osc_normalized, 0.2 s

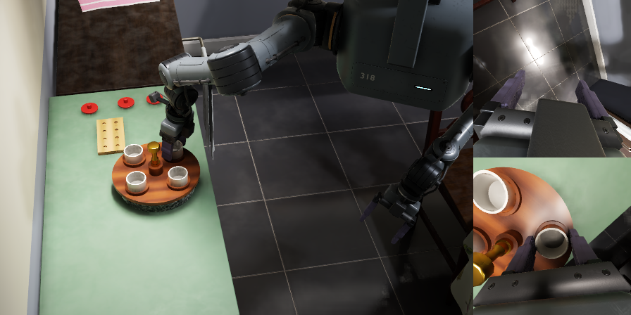R 207 -554 940, -3 -17 -98, -99 15 0, 61. L 161 34 789, 26 -38 -89, -15 -92 35, 94. Base. Camera 1464 86 2193, -69 -25 -68, -34 94 0

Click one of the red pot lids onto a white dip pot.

[0.000, 0.000, 0.012, 0.000, 0.000, 0.000, -0.40, 0.000, 0.000, 0.000, 0.000, 0.000, 0.000, -1.00, 0.000, 0.000, 0.000]
